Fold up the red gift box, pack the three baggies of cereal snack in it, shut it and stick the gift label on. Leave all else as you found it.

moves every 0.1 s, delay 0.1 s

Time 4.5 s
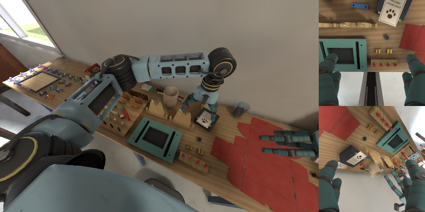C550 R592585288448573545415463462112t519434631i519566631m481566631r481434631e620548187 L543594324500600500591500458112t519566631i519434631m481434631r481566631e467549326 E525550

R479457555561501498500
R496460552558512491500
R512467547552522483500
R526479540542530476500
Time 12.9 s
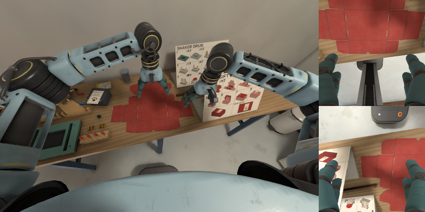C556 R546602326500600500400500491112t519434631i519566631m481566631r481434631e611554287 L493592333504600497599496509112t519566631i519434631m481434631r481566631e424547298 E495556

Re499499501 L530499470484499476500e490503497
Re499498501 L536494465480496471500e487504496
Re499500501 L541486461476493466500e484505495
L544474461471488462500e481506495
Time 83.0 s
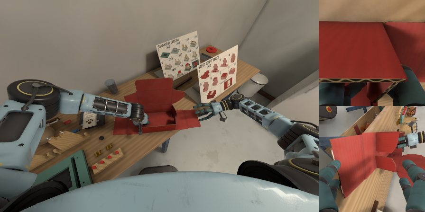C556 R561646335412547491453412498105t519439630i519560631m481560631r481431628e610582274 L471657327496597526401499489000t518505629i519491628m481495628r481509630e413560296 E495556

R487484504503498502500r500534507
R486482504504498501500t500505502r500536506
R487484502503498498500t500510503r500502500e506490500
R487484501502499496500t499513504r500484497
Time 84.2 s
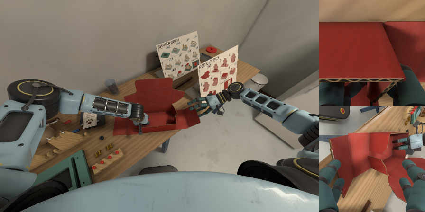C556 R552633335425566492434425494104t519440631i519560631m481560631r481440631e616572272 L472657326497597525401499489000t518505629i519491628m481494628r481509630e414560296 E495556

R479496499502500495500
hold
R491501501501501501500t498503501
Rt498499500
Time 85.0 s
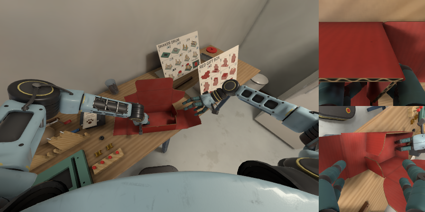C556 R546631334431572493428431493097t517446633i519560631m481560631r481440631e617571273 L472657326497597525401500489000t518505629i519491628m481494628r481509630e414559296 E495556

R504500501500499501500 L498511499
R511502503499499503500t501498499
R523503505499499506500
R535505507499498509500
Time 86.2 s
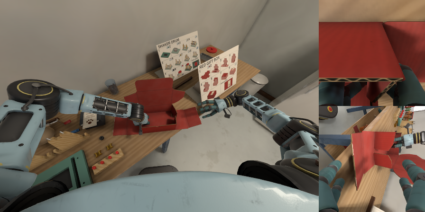C556 R567643338411545488456411494103t518440631i519560631m481560631r481440631e608583277 L472657326497597525401500489000t518505629i519491628m481494628r481509630e414559296 E495556

R494506499500500500500
R491502499
R486501499
R480500498
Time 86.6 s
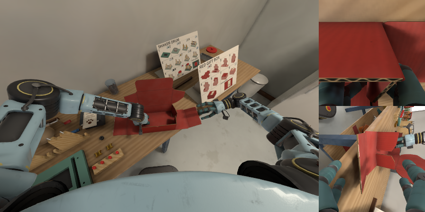C556 R566646338411544489457410494103t518440631i519560631m481560631r481441631e606584279 L472657326497597525401500489000t518505629i519491628m481494628r481509630e414559296 E495556

R480500498r500497500
R485500498
R492500499r500497499
Rr500497499
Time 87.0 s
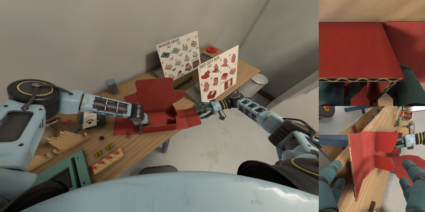C556 R561646337411544489456410494103t518440631i519560631m481560631r481442632e607584277 L472657326497597525401500489000t518505629i519491628m481494628r481509630e414559296 E495556

Rr500496499
Rr500496499
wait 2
R497501500
R496501500r500496498
R496501500r500495498
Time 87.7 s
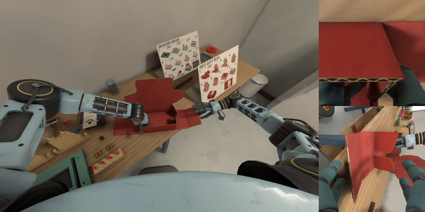C556 R560646337411544489456410494103t518440631i519560631m481560631r481441632e608584277 L472657326497597525401500489000t518505629i519491628m481494628r481509630e414559296 E495556

hold
hold
R498501500
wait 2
R496501500r500495499
R495501499
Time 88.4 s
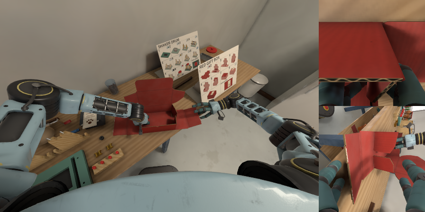C556 R559646337411544489456410494103t518440631i519560631m481560631r481440631e608584277 L472657326497597525401500489000t518505629i519491628m481494628r481509630e414559296 E495556

hold
hold
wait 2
R497501500
R496501500
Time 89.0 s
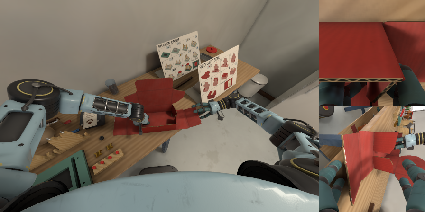C556 R559646337411544489456410494103t518440631i519560631m481560631r481440631e608584277 L472657326497597525401500489000t518505629i519491628m481494628r481509630e414559296 E495556

R496501500
hold
hold
hold
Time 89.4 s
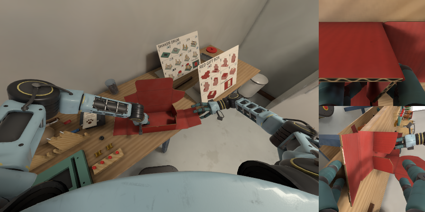C556 R558646337411544489456410494103t518440631i519560631m481560631r481440631e608584277 L472657326497597525401500489000t518505629i519491628m481494628r481509630e414559296 E495556

hold
R497501500
R497499500
R497496500500500500500
R497493500500500499500
R497490500500500498500
R496489500500500497500r500501500
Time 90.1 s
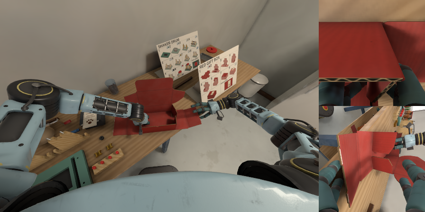C556 R557645336411545489456410494103t518440631i519560631m481560631r481437630e609584276 L472657326497597525401500489000t518505629i519491628m481494628r481509630e414559296 E495556

R494488500500500496500r500503501
R493487500500500495500r500504501
R492487499501500494500
R491487499501500492500
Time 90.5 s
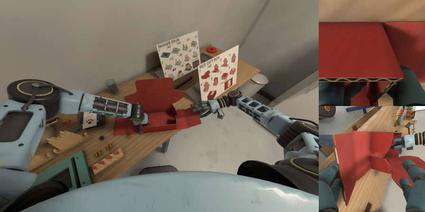C556 R556642336413548489452412494104t518440631i519560631m481560631r481438631e611581275 L472657326497597525401500489000t518505629i519491628m481494628r481509630e414559296 E495556

R489487499501500491500
R487488499501500490500
R485489499501500489500
R484490498501500489500e506486501
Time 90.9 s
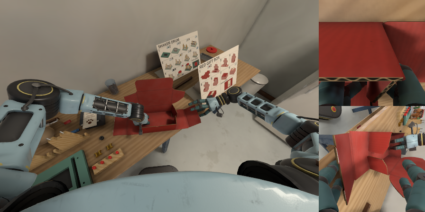C556 R553638336418556490444417493104t518440631i519560631m481560631r481440631e614577273 L472657326497597525401500489000t518505629i519491628m481494628r481509630e414559296 E495556

R484491498501500489500
R483491498502500488500
R482492498502500488500
R486494499
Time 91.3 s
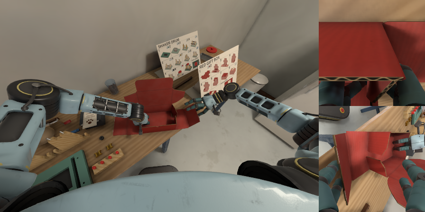C556 R549635335426566491434425492104t518440631i519560631m481560631r481440631e615573274 L472657326497597525401500489000t518505629i519491628m481494628r481509630e414559296 E495556

R491496500
R495498500500500498500t501500501
hold
R498500500
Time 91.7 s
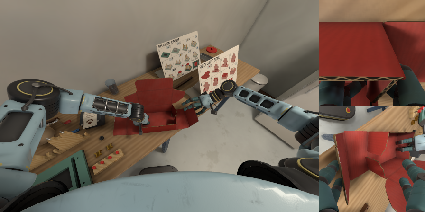C556 R546634335431572491429430491104t519439631i519560631m481560631r481439631e616572274 L472657326497597525401500489000t518505629i519491628m481494628r481509630e414559296 E495556

Rt500501500
R498500500t500503501i500496501m500496501r500506502
R491500499501500496500t499507501i500489502m500489502r500512502
R484499498501500491500t499510502i500483503m500483503r500518503
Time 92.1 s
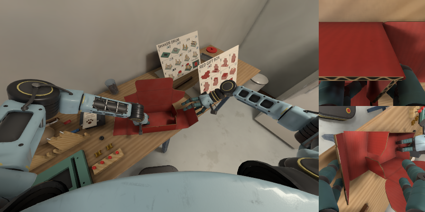C556 R546634335431572491428431491102t519440632i519558632m481558632r481441631e616572275 L472657326497597525401500489000t518505629i519491628m481494628r481509630e414559296 E495556

R477499497501500487500t500507501i500488502m500488502r500513502
R474498497502500485500i500495500m500495500r500508501
R475494498502500487500t500492498i500514497m500514497r500488497
R481489499501500490500r500485497
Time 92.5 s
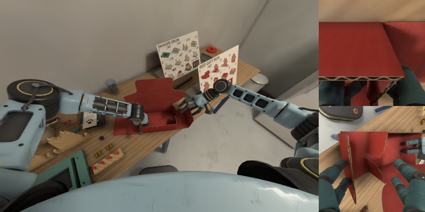C556 R539633334442581492420441490081t519448633i519546634m481546634r481451633e614572277 L472657326497597525401500489000t518505629i519491628m481494628r481509630e414559296 E495556

R496482500500500497500i500512498r500486497
R512478502499500505500m500505499r500492498
R533485504498500514500r500499500
R548497506498500521500r500503501
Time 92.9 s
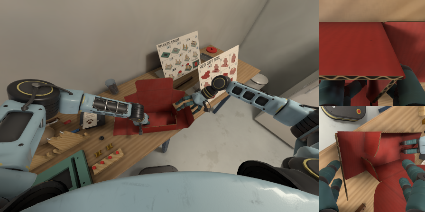C556 R539628334444582493418443490104t518439631i519560631m481560631r481435630e614570278 L472657326497597525401500489000t518505629i519491628m481494628r481509630e414559296 E495556

R556511507497500524500r500504501
R557522508497500525500r500504501
R551534508498500524500
R540541506498501523500e482530510
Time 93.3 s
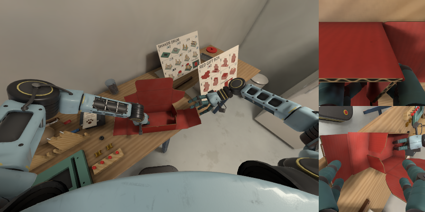C556 R556631336425565489435424492104t518440631i519560631m481560631r481439631e617570273 L472657326497597525401500489000t518505629i519491628m481494628r481509630e414559296 E495556

R517543502499501520500e478531513
R493538499499501515500
R471526496499500510500
R459514495
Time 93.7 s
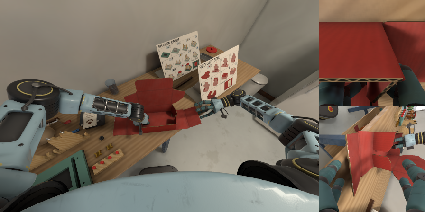C556 R561643337412547489453412494104t518440631i519560631m481560631r481440631e611580276 L472657326497597525401500489000t518505629i519491628m481494628r481509630e414559296 E495556

R455506495
R457502495500500501500
R462498495
R467493496500500502500
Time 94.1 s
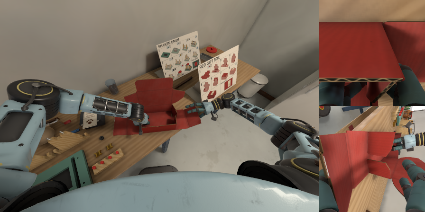C556 R548646335411544488456410494104t518440631i519560631m481560631r481440631e608584276 L472657326497597525401500489000t518505629i519491628m481494628r481509630e414559296 E495556

R474485497500500504500
R479477498499500505500
R480472498499500506500
R478471497499500507500t500503501r500503501e505493499
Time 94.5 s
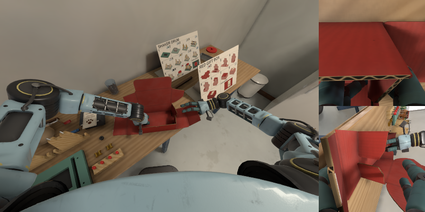C556 R540641334409541488459409495106t518438630i519560631m481560631r481438630e608584276 L472657326497597525401500489000t518505629i519491628m481495628r481509630e414559296 E495556

R476472497499500507500r500504501
R475474498499500507500
R472478497499500508500t500504501 L498512499
R470484497499500509500r500505502
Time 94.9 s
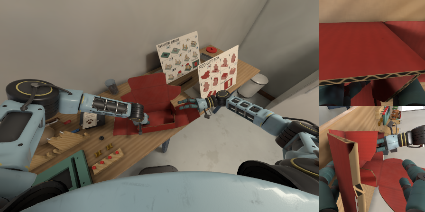C556 R533632334407535488465406496107t518437630i519560631m481560631r481437630e610582275 L472657326497597526401500489000t518505629i519492627m481495628r481509630e413559296 E495556

R471494497499500509500t500506502r500507502
R477502497499500509500
R486505498t500504501r500506501
Rr500504501 L499510499
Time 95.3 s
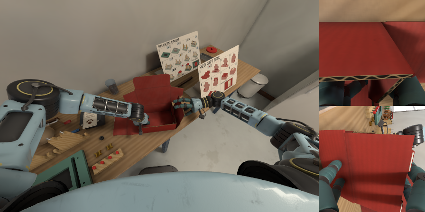C556 R525630332404526488474404496103t518441632i519560631m481560631r481441631e608585276 L472657326497597525401500489000t518505629i519491628m481494628r481509630e414559296 E495556

L499510499
hold
Rr500501501 L499511499
Rt500499500r500500501
R499502500t500505500i500495500m500494500r500506500
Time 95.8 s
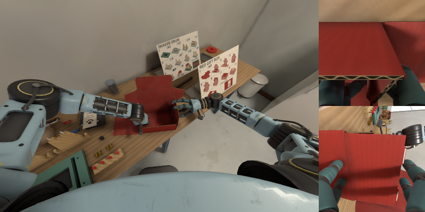C556 R525630332404524488476403497101t518443632i519560631m481560631r481443632e607586276 L472657326497597525401500489000t518504629i519491628m481494628r481509630e414559296 E495556

R500506500t500511500i500489500m500488500r500510499
R500511500i500489500m500488500
R500514501500500497500t500510497i500490499m500489499r500510499
R498518500500500494500t500511491i500502500m500501500r500511492
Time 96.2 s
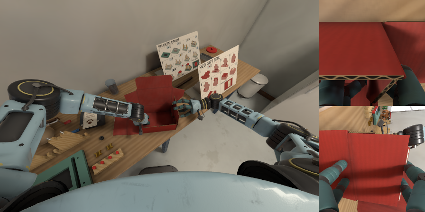C556 R525632332404524488476403497088t518451631i519555631m481555630r481450631e606587276 L472657326497597525401500489000t518504629i519491628m481494628r481509630e414560296 E495556

R494521500501500488500t500511488r500512488
R490523499501500483500t500508500i500480503m500479503r500511502
R487523499502500479500t500510506i500460503m500460503r500520504
R485525498502500476500t500515507i500447502m500446501r500528503e500488512
